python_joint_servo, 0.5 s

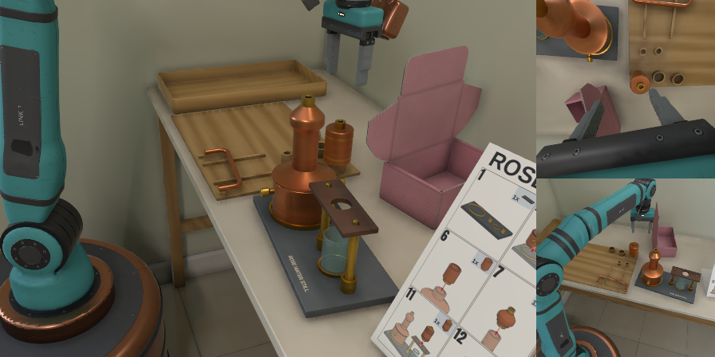R joints 13 4 89 0 87 -32, 681 -143 238, 0 -1 -100, -33 95 0, 74. Camera 324 -1004 531, 21 84 -49, 97 -23 2
arm.servo_j([0.224, 0.066, 1.560, -0.006, 1.515, -0.555])
arm.gripper.move(0.074)

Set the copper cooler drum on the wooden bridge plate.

arm.servo_j([0.156, 0.088, 1.700, 0.003, 1.356, -0.294])
